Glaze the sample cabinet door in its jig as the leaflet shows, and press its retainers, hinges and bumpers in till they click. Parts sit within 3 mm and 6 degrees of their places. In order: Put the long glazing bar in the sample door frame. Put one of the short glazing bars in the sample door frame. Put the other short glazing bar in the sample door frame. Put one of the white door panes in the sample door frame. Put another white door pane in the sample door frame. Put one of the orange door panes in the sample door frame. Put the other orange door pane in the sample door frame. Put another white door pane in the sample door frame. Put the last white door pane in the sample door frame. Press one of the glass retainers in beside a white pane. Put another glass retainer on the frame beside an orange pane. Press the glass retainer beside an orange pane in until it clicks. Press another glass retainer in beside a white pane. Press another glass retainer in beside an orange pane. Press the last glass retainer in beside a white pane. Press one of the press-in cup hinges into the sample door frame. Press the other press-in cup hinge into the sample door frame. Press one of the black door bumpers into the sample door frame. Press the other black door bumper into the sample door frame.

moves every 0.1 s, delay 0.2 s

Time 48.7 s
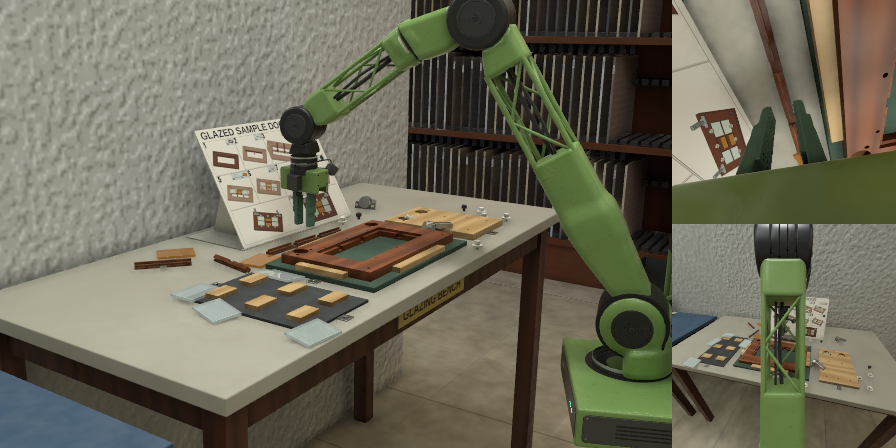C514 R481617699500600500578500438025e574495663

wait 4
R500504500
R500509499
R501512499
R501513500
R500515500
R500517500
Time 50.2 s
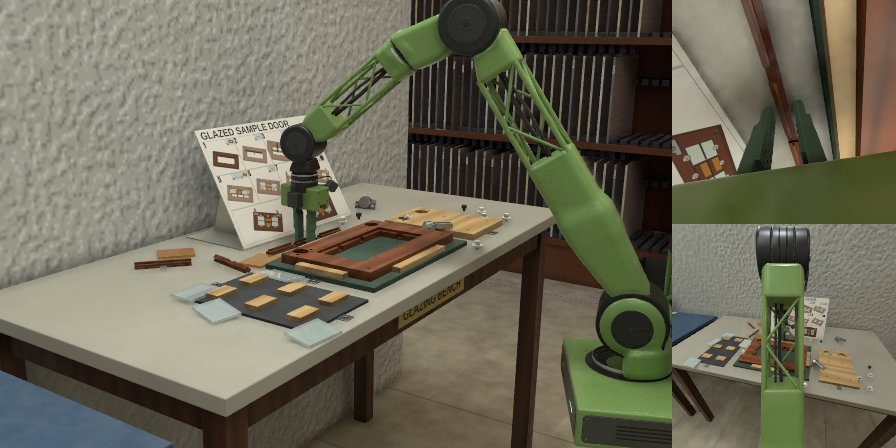C514 R481627698500600500579500439025e570498664

hold
R500501500500500500484
hold
hold
hold
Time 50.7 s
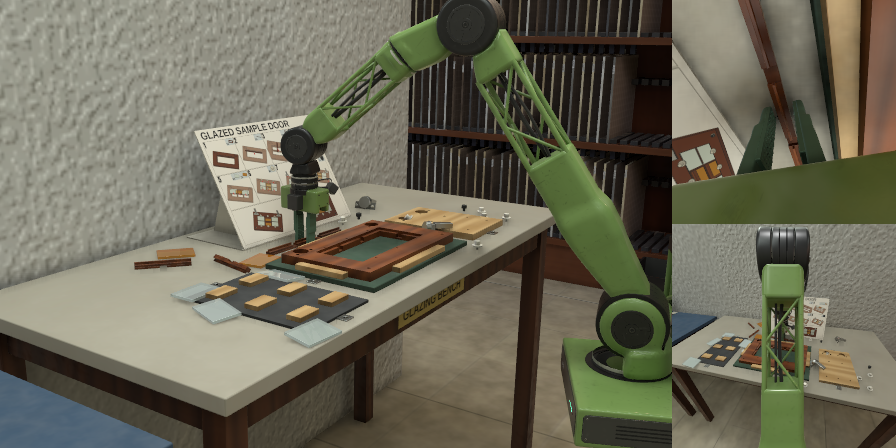C514 R481629698500600500579500438020e569498664

hold
R500500500500500500495
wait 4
R500499501
hold
hold
hold
R500493500
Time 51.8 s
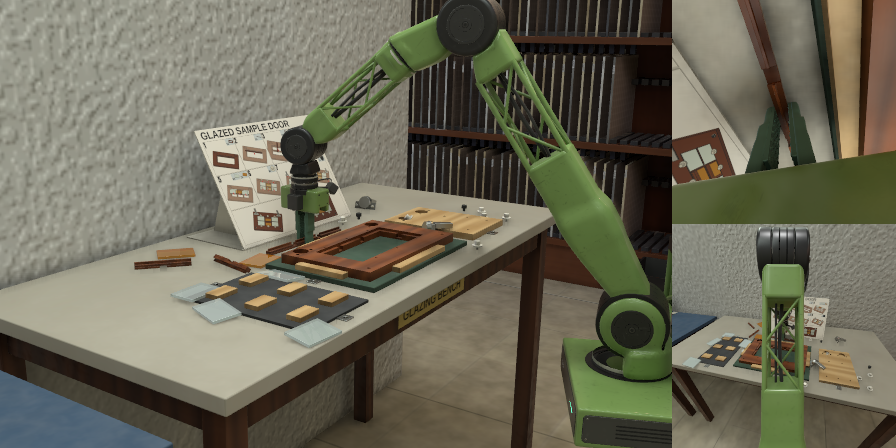C514 R481628699500600500579500438013e569498664

R501484499
R506478496
R513477491
R525478483500499500500
R535482476500498500500
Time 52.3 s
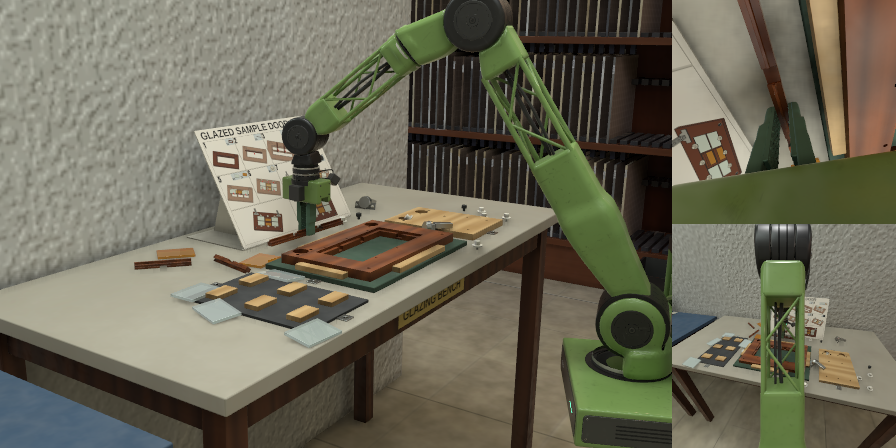C514 R483622697500600500579500438013e573496663

R540487473500498500500
R541492472500498499500
R542497471500498499500
R541500472499498499500
R535504476
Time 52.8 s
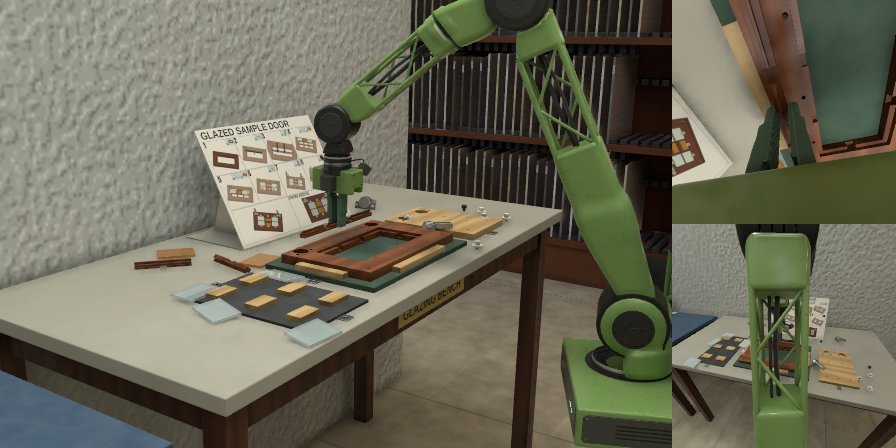C514 R503614684500600501581501441013e591486654

R528507480500499500500
R520508486500499500500
R513508491
R506507496
R502504498
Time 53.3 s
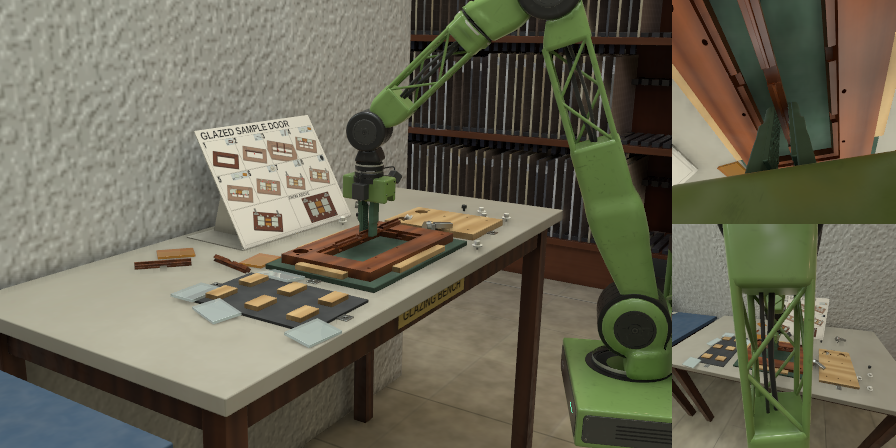C514 R518617673500600500582501443013e604480647

R500502500
hold
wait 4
R500501499
R501502499500499500500
R501503499
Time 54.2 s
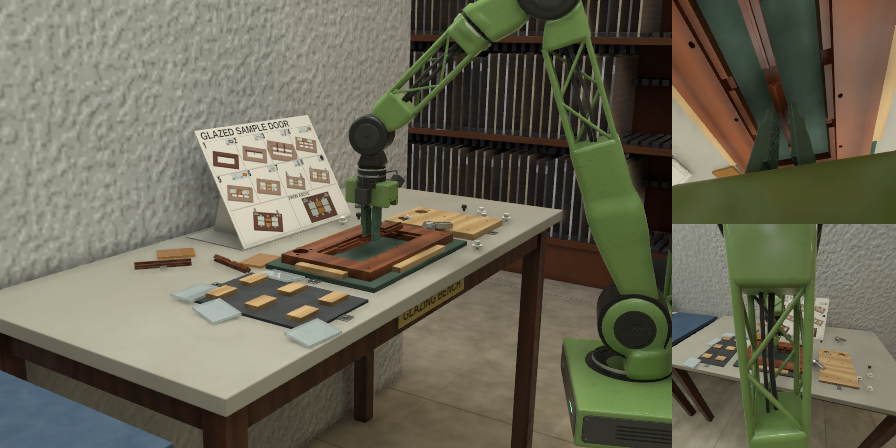C514 R519619672500600500582500443013e604481647

R500504500
R500505500
R500506500
R500506500
R500506500
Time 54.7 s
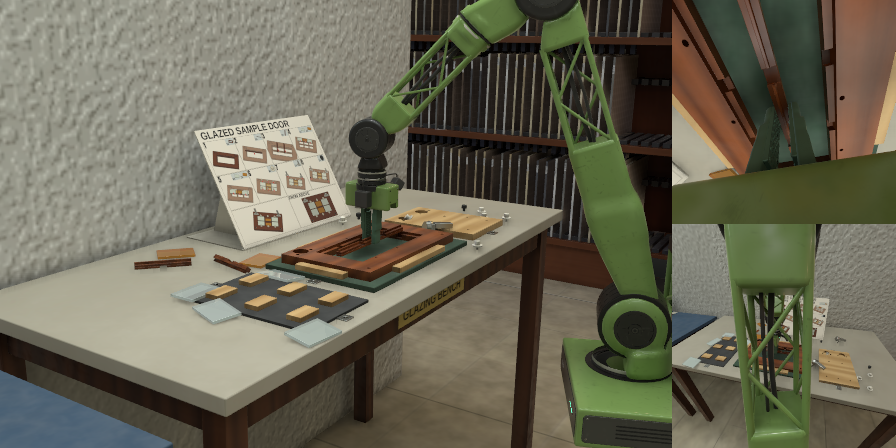C514 R519621672500600500583500444013e602481647

R500505500
R500506500
R500506500
hold
hold
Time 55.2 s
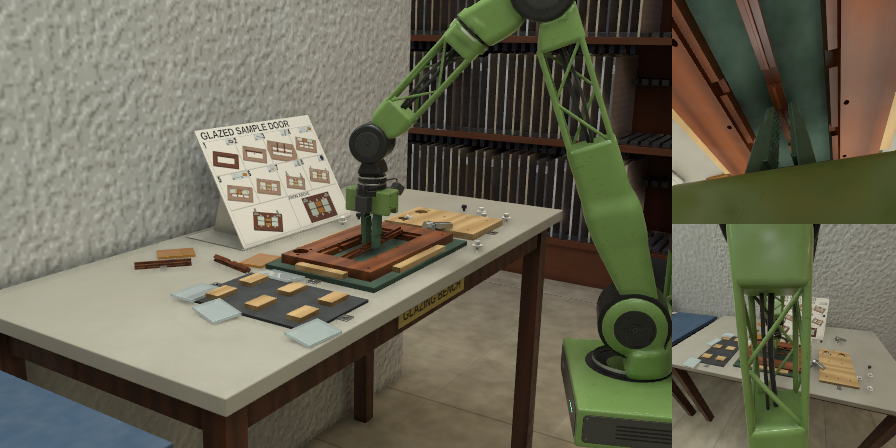C514 R519624672500600500583500444013e601482648

hold
R500500500501500499510
R500500500501500500509
R500501500500500500500
hold
hold
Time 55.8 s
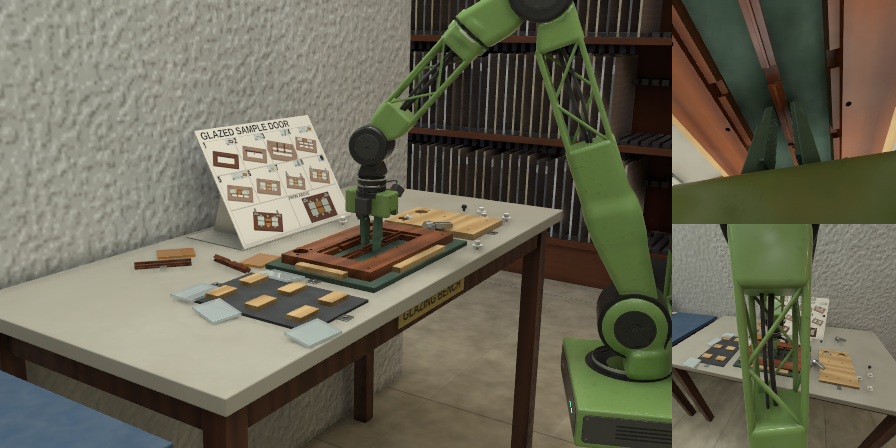C514 R519624672500600500583500444022e600482648

hold
hold
hold
R500492500
R498484500500500500503
R489483498
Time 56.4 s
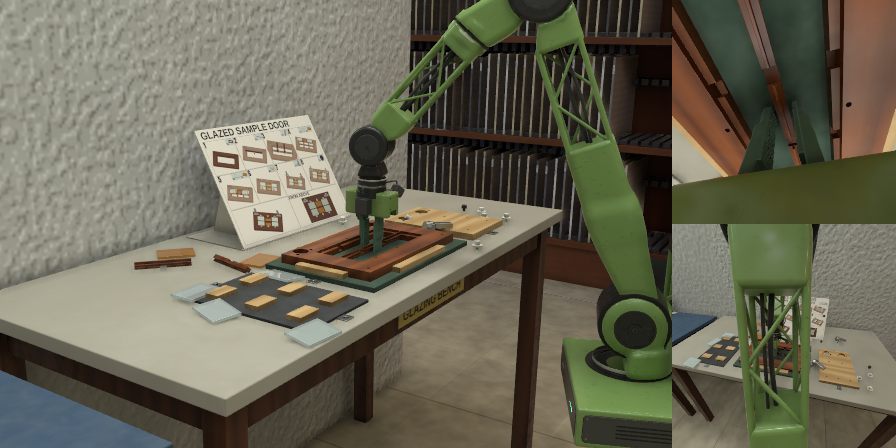C514 R519625672500600500583500444022e600482648

R477487496500502500500
R464489493500504500500
R454491492500506500500
R449495491500508500500
R448496491500509500500
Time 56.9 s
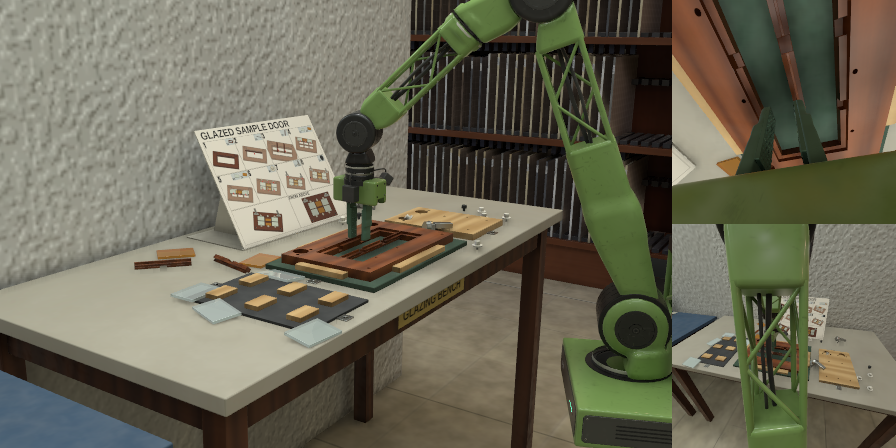C514 R510617670500600500581500441025e598482647

R448497490500509500500
R448499491500509500500
R449499491500510501500
R449499491500510501500
R449499491500510501500
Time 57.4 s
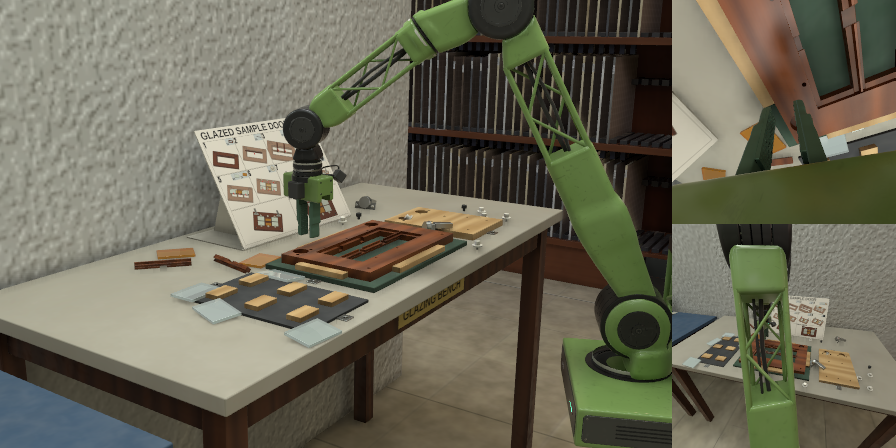C514 R482614665501600500570499429025e578491646

R448500490500510501500
R448500490500510501500
R449501491500510500500
R449502491500510500500
R448502490500510501500
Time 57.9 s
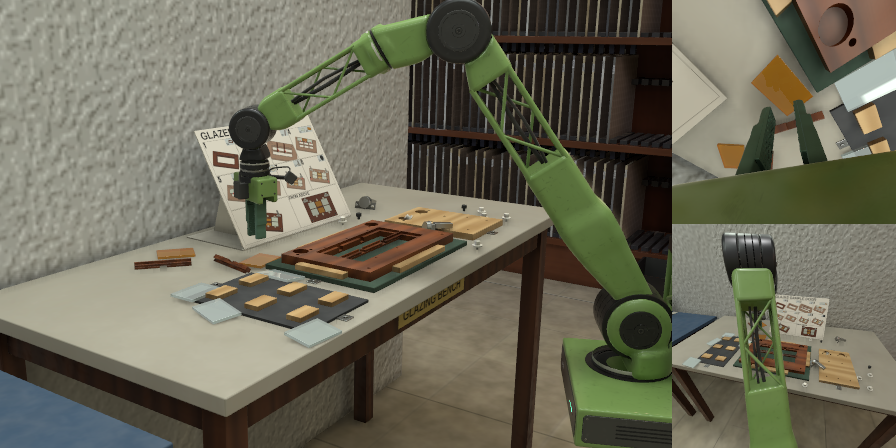C514 R454614660500600500555500417025e558502645

R449501491500510501500
R449502491500509501500
R448503491500509501500
R449504491500508501500
R456504492500507500500
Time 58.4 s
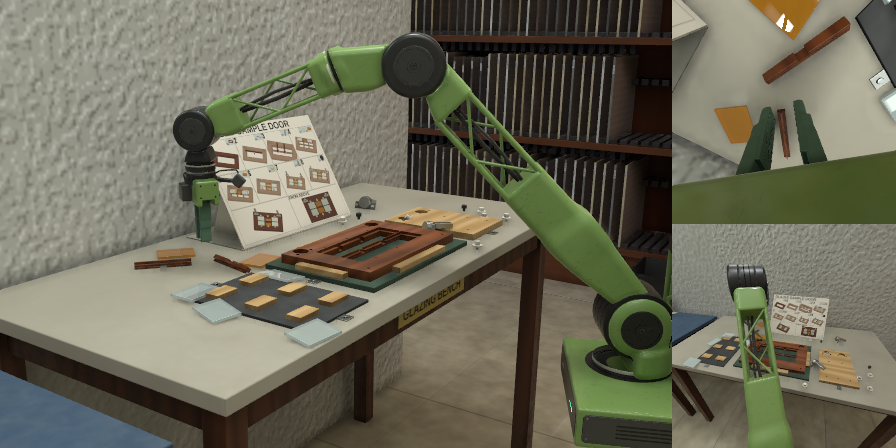C514 R426614655501600500539500408025e536519644

R465504494500506500500
R474504496500504501500
R482503497500502501500
R489502498
R494502499
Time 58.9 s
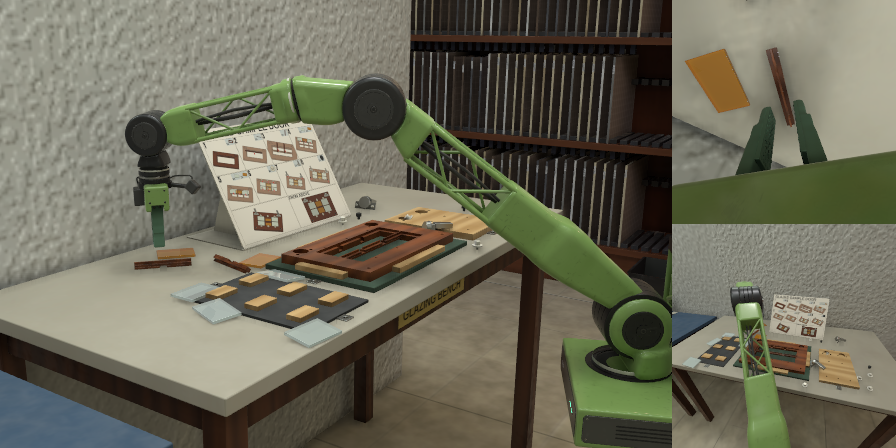C514 R404616651501600500527500404025e518539642

hold
hold
hold
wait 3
R500504500500501500500
R500509499
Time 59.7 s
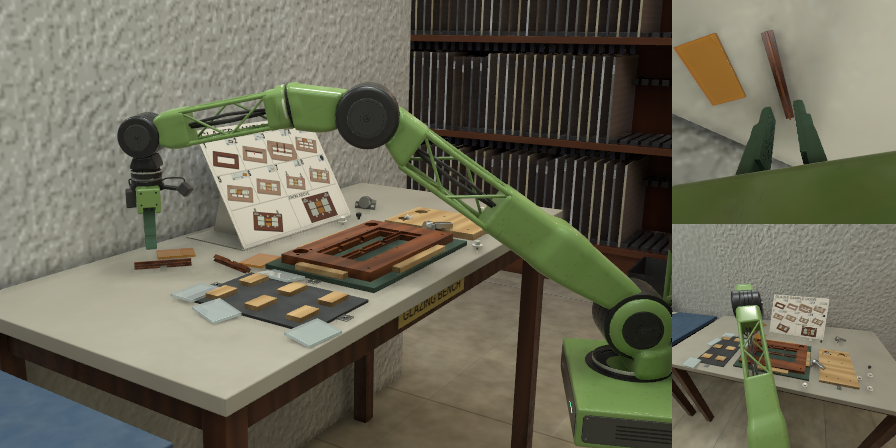C514 R401617651500600500527500404025e516542642

R501512499
R501513500
R500515500
R500517500
R500514500
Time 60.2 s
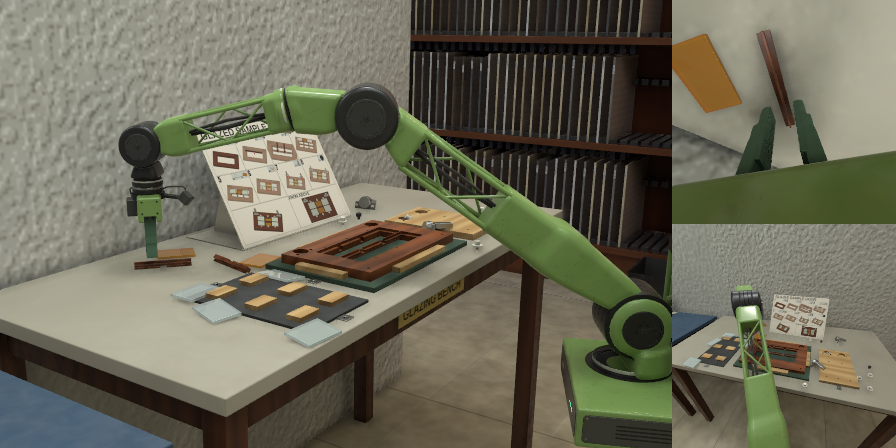C514 R401622650500600500526500403025e516542642

R500509500
R500506500
R500503500
hold
R500500500500500500483
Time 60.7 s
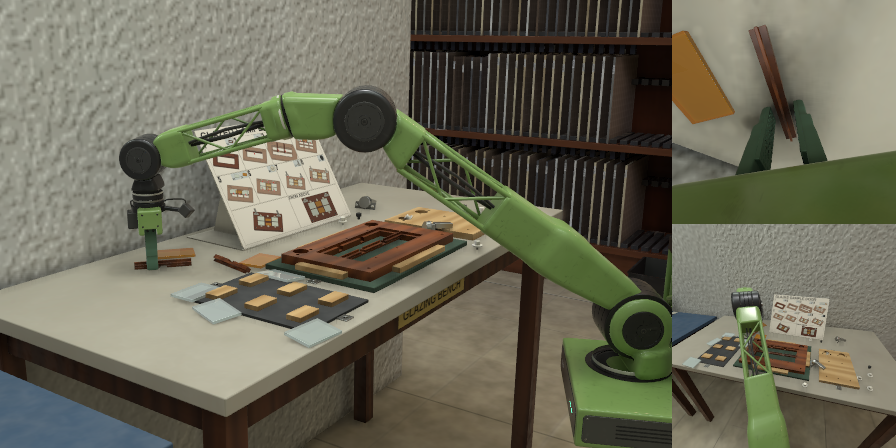C514 R401628650500600500526500403025e515543642

hold
hold
hold
hold
hold
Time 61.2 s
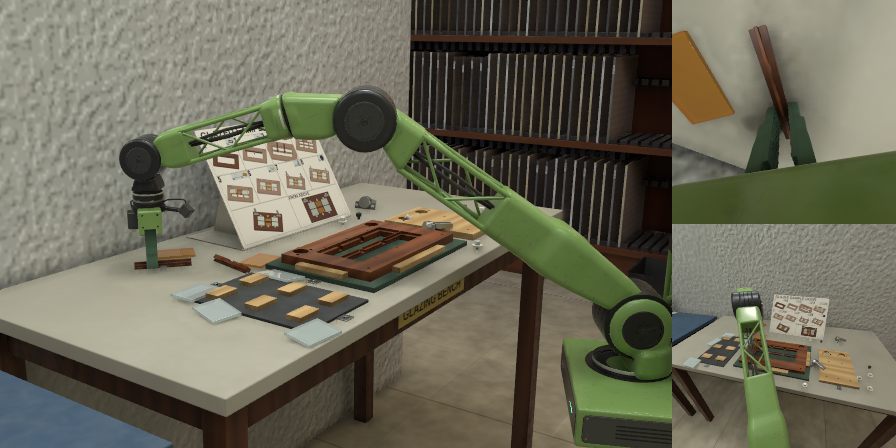C514 R401628650500600500526500403013e515543642

R500492500
R502485500
R511483503
R523486507500501500500
R537487511500505500500
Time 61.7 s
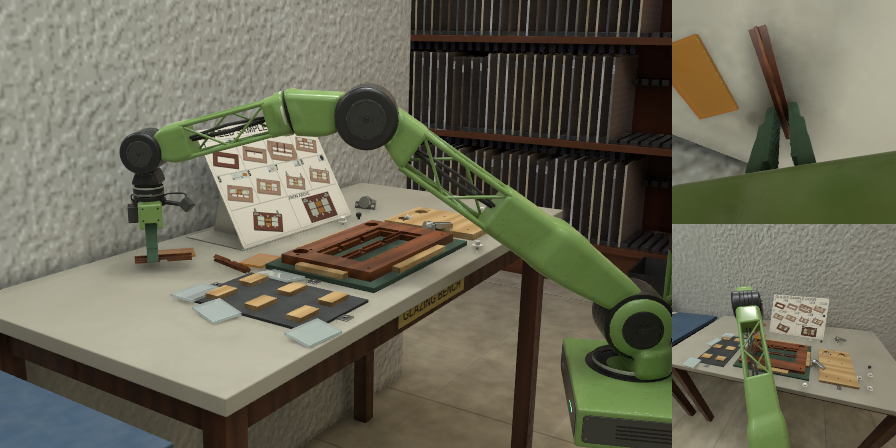C514 R402624650500600500526500403013e515542642

R547489513500508500500
R552492515500510500500
R553494515500511499500
R552495514500511499500
R552496515500511499500
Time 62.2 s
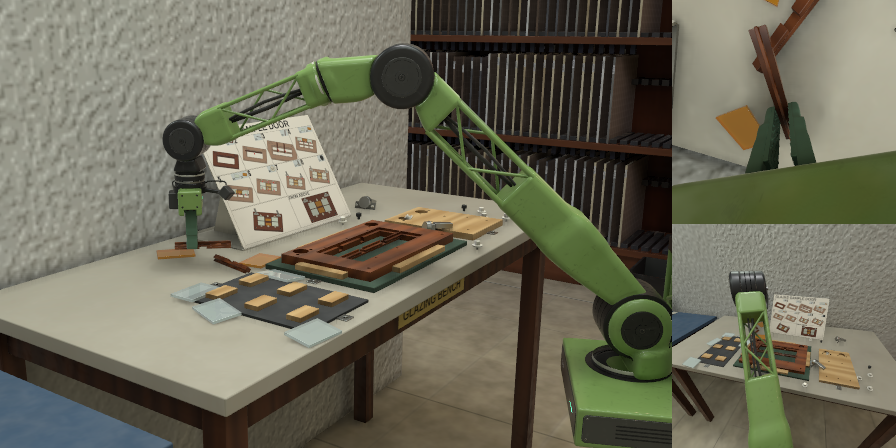C514 R425619657499600500513500401013e533523645

R552496515500512499500
R552497515500512499500
R552498514500512500500
R552498515500513500500
R552497515500513499500
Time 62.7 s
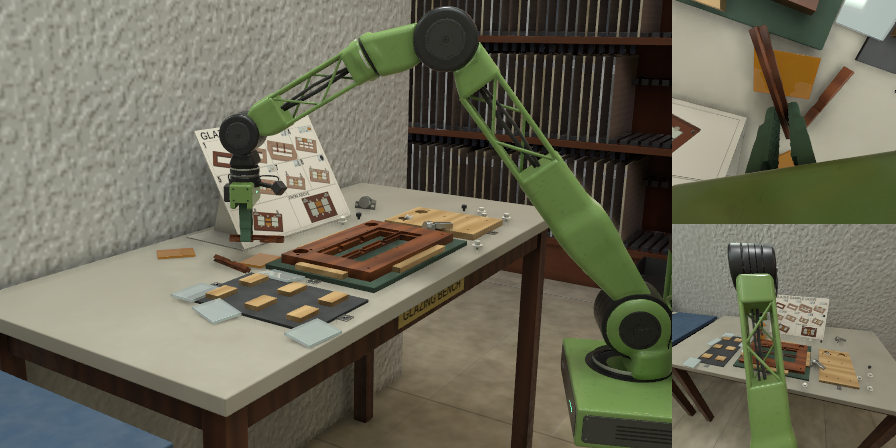C514 R454617665500600500491500400013e554505648

R552498515500512499500
R552499515500512499500
R552500515500512499500
R552500515500512499500
R553500514500511500500
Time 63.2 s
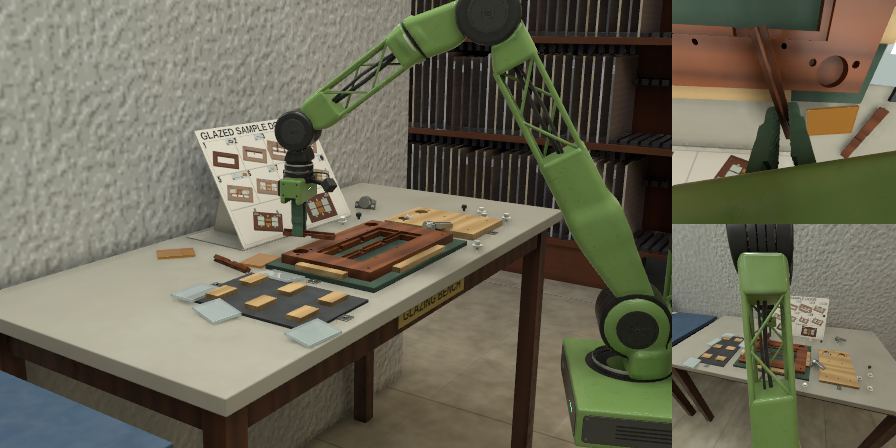C514 R482617673500600500468500405013e575492650

R552501515500511500500
R550501515500510499500
R544501512500508499500
R536502510500507499500
R526503507500505499500
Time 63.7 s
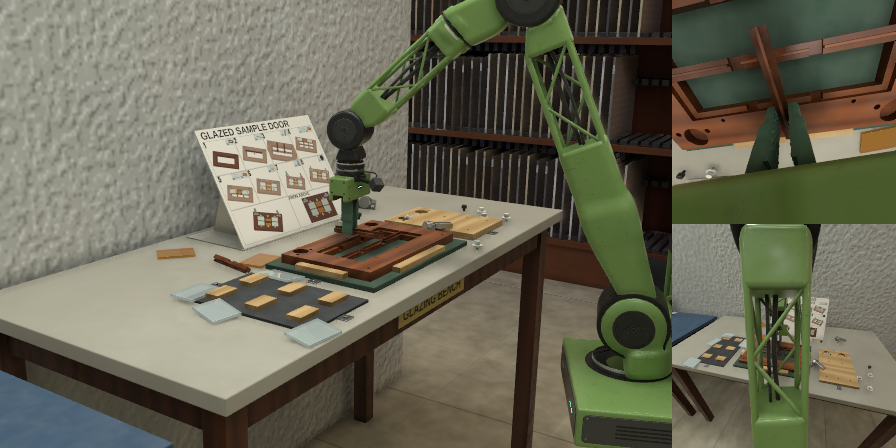C514 R510617681500600500449500414013e595484651

R518503505500503500500
R511502503500502500500
R506502502
hold
hold
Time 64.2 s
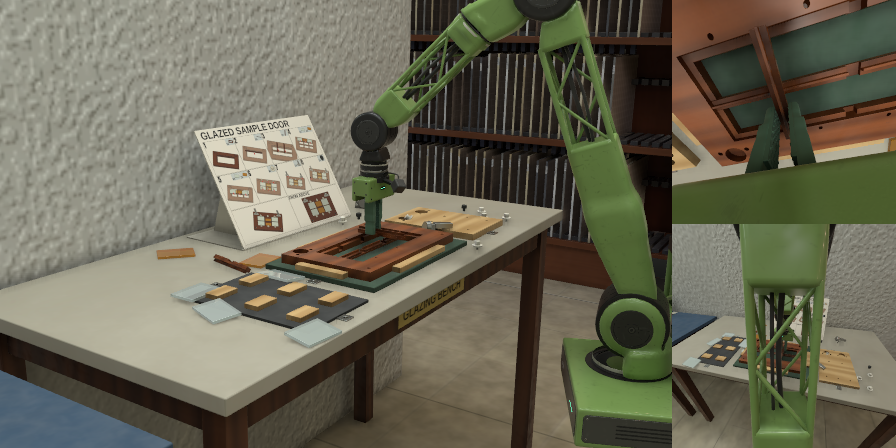C514 R521619684500600500443500418013e604481652

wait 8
R499502501
R499503501
R500504500
R500504500
R500505500
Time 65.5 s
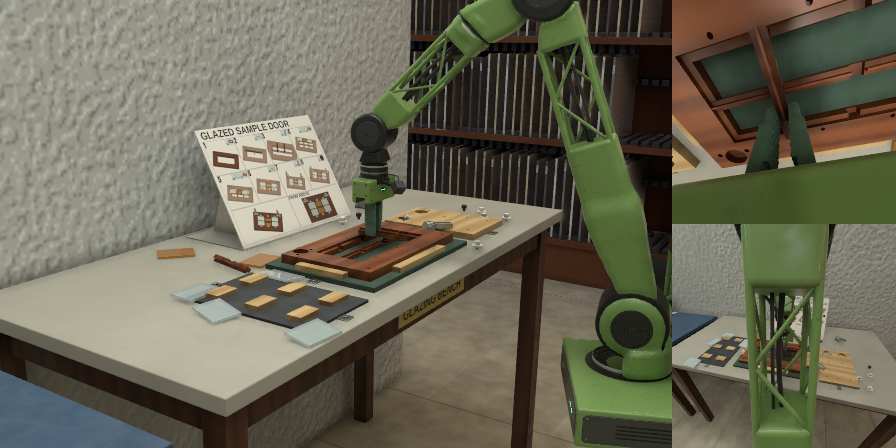C514 R521619684500600500443500418013e603481652

R500505500
R500505500
R500505500
R500500500
hold
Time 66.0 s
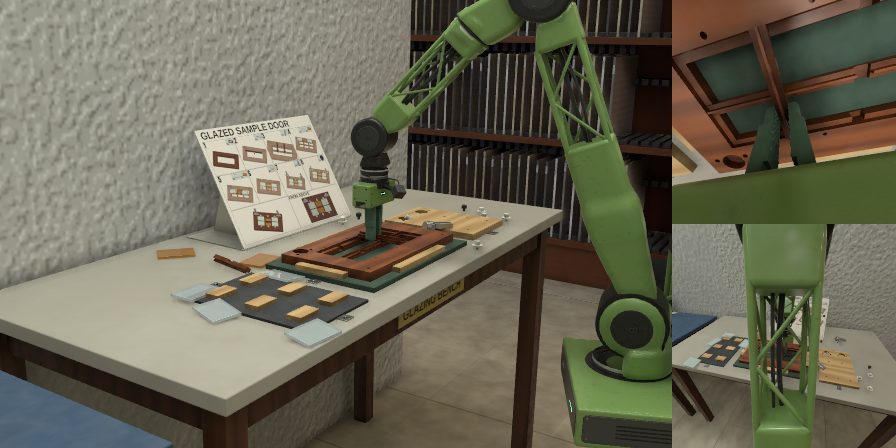C514 R521622684500600500443500418013e602482653

hold
hold
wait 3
R500499501
R500498501
R500499500
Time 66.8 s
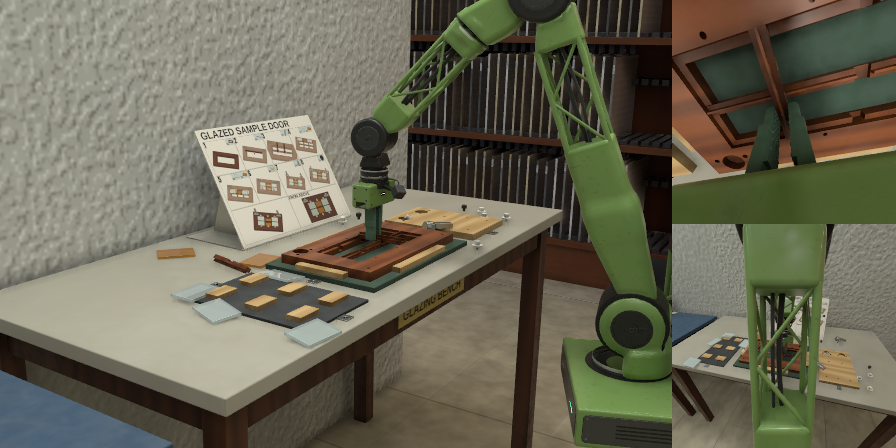C514 R521622684500600500443500418013e602482652

hold
R500502500
R500504500
R500505500
R500505500
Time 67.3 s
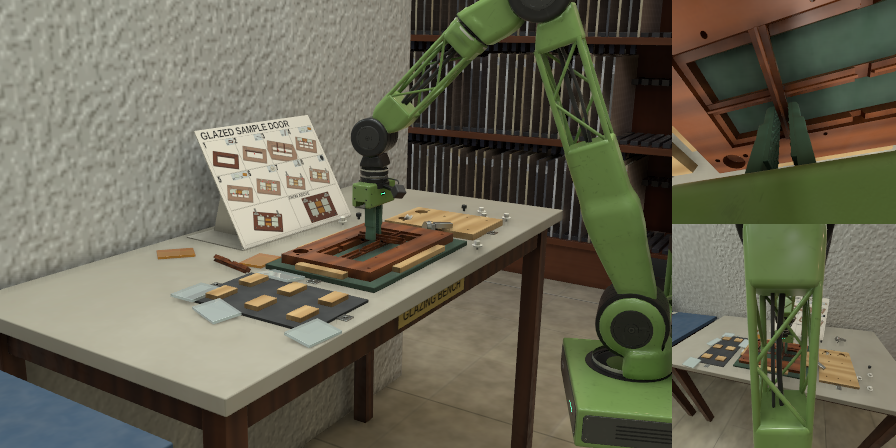C514 R521622685500600500443500418013e602482653

R500505500
R500505500
hold
hold
R501501500500500500510
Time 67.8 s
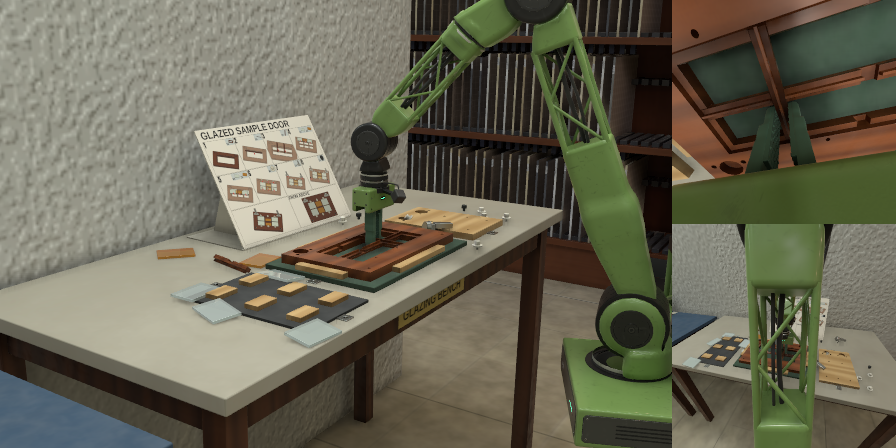C514 R521624684500600500443500418013e600482653

R501501500500500500509
R500501500
hold
hold
hold
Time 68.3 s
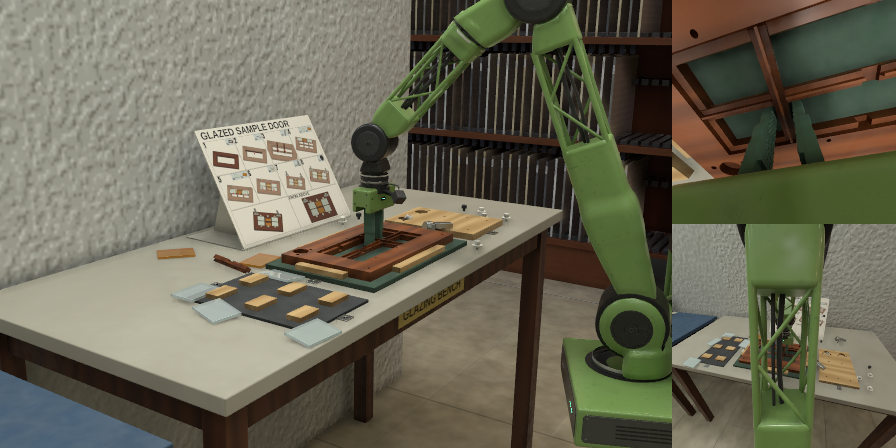C514 R521625685500600500443500418022e600482653

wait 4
R500500499
hold
hold
hold
R500492500
R498485500500500500505
R492480496
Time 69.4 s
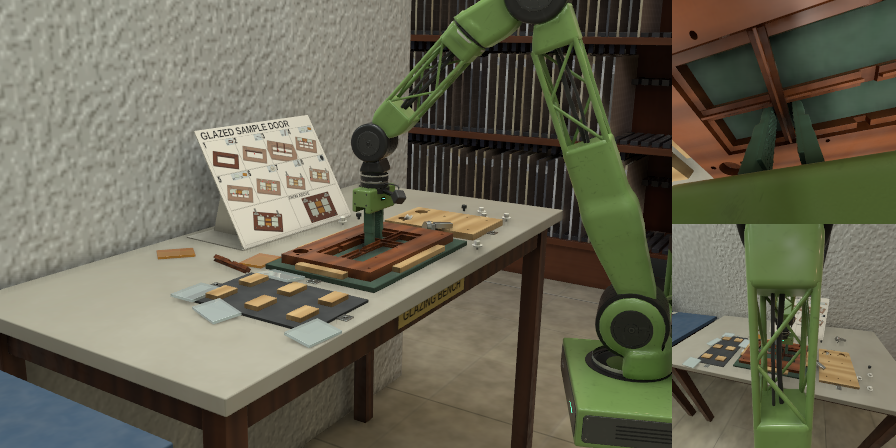C514 R521625684500600500443500418022e600482653

R484481491
R472483484500502500500
R461487479500503500500
R456491476500504499500
R456493475500504500500
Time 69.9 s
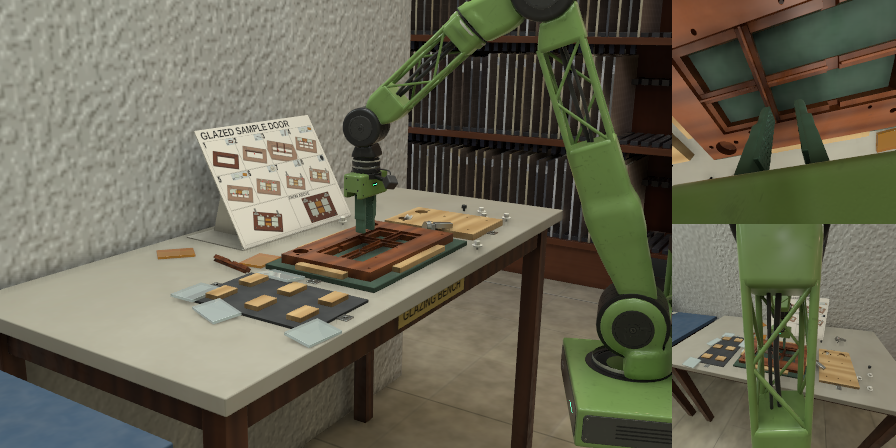C514 R514615680500600500442500418027e601482650

R456496475500504501500
R456497476500505501500
R455499476499505500500
R455500475499505500500
R456501475500505500500
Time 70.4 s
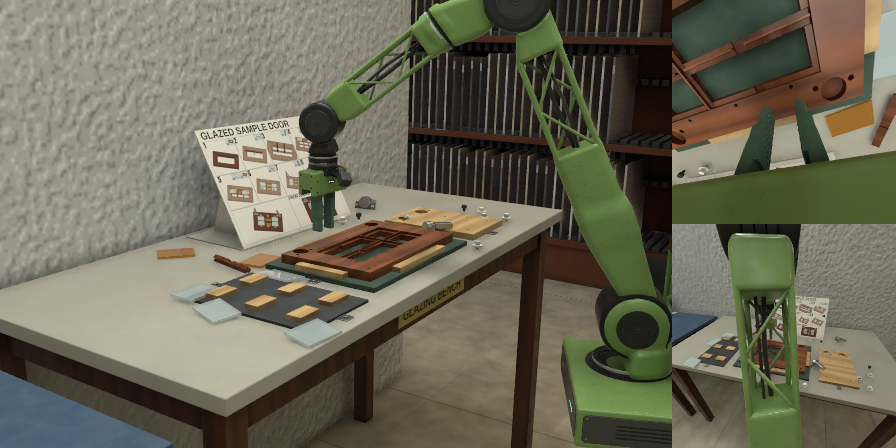C514 R490611667500600501436500423027e586487646

R456502475500505501500
R455504475500504501500
R457505476500504501500
R463507480500503500500
R470508484500503501500
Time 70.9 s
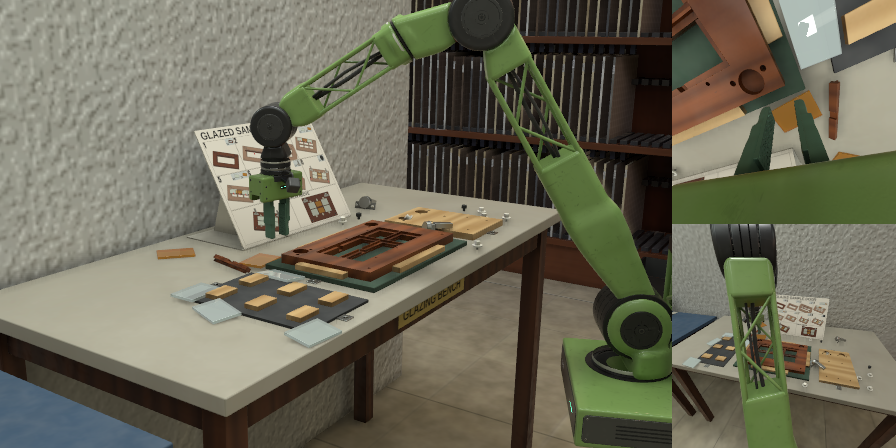C514 R466612654500600500429500429027e568496642

R478508488
R486507492
R493506496
R497503498499501500500
hold
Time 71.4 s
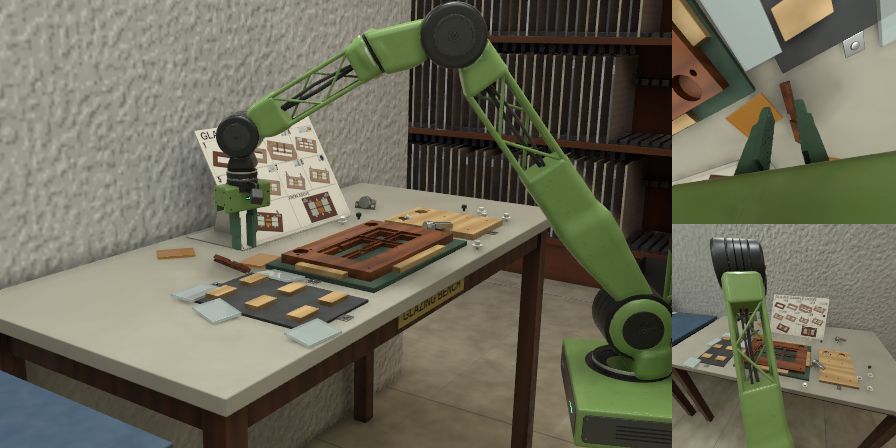C514 R451616645500600500426500433027e555503638

R500501500500500500500
hold
hold
hold
hold
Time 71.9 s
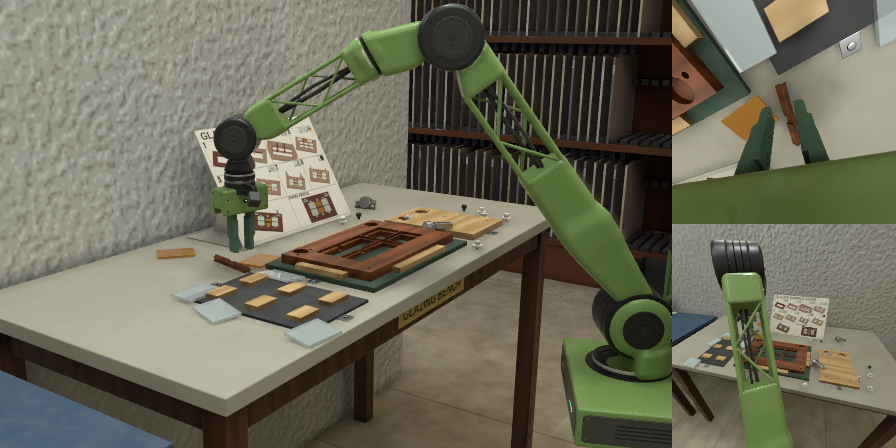C514 R450617645500600500426500433027e554504638

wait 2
R500504500
R500509500
R500512500
R500513500
R500515500
R500516500
R499513500
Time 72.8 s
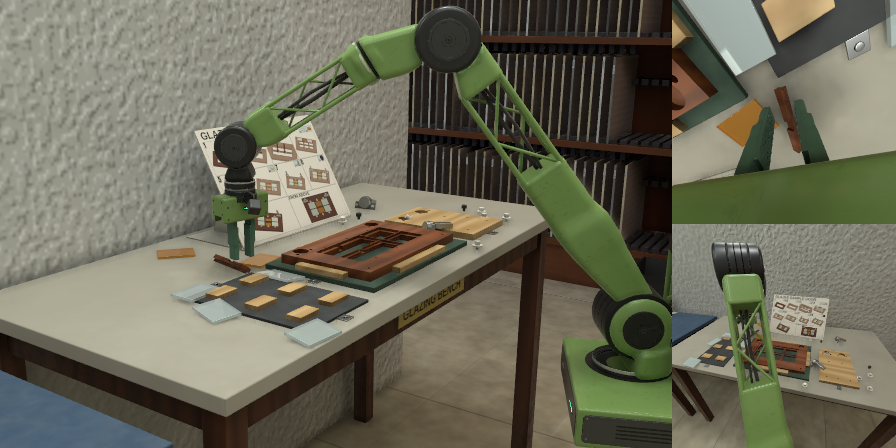C514 R450622645500600500426500433027e553505638

R500510500
R500506500
R500503500
hold
R500501500500500500482
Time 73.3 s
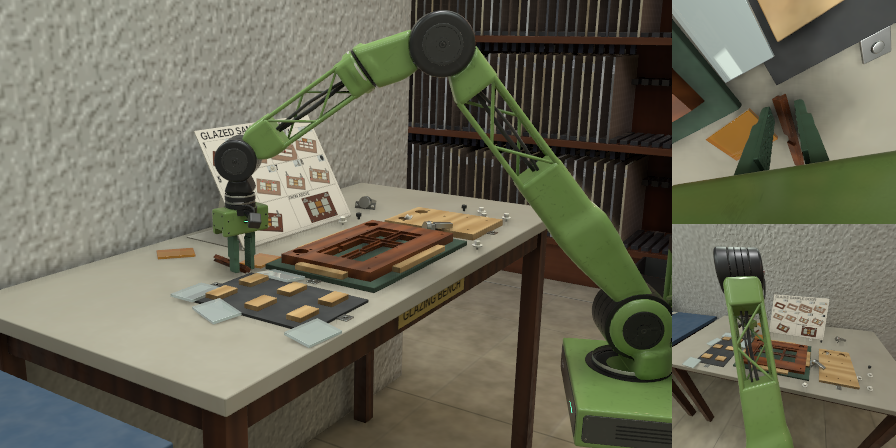C514 R450628645500600500426500433027e550507638

hold
R500500500
hold
hold
hold
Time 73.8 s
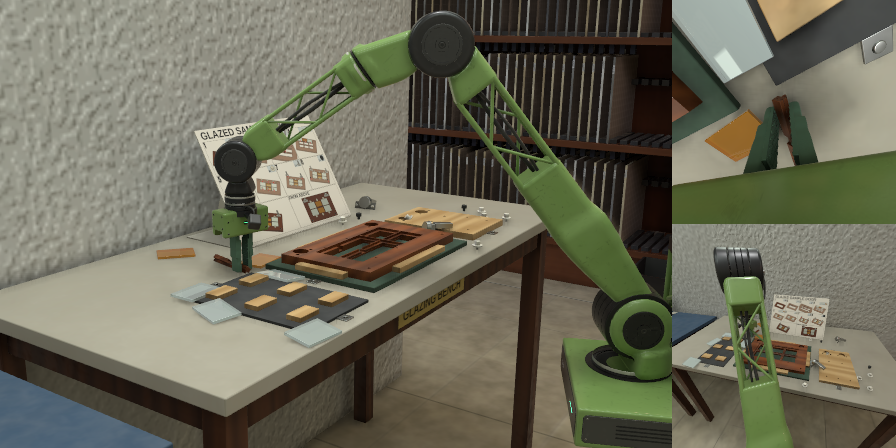C514 R450628645500600500426500433015e550507638

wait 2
R500492500
R501484500
R504481502502501502500
R507482505505501505500
R511484507509501508500
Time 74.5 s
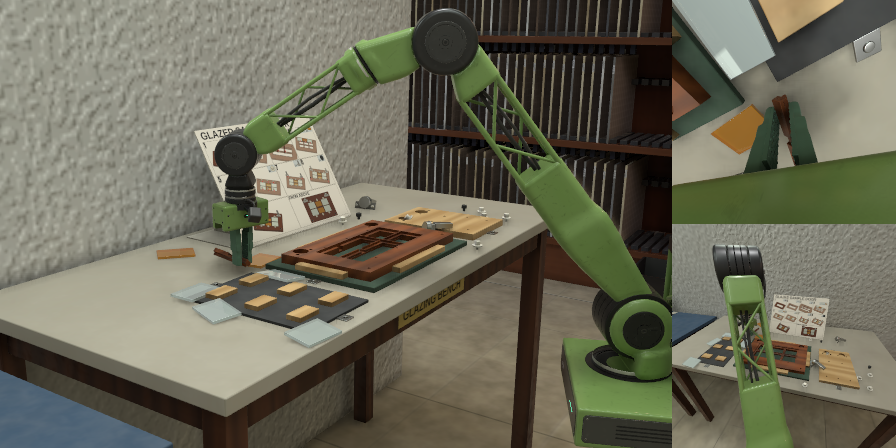C514 R450624645500600500426500433015e552506638

R512488510512501511500
R514491511513500513500
R514491511512499514500
R515492509511498516500
R515493509509496517500
